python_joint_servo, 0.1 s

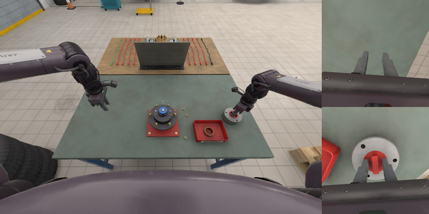R joints 91 56 -123 66 -60 13 -116, 512 -472 62, 0 0 -100, 65 -76 0, 28. L joints 116 52 -126 103 -71 11 -127, 479 286 193, 0 0 -100, -100 -9 0, 30. Torso joints 787. Base. Head 0 55. Camera 129 -1 687, 57 0 -82, 0 -100 0
right.servo_j([1.592, 0.974, -2.154, 1.158, -1.049, 0.230, -2.033])
right.gripper.move(0.028)
left.servo_j([2.017, 0.908, -2.204, 1.796, -1.244, 0.198, -2.217])
left.gripper.move(0.030)
torso.move(0.787)
base.move(0.000, 0.000, 0.000)
head.move(-0.001, 0.961)

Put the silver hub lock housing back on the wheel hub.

right.gripper.move(0.003)
head.move(0.001, 0.962)
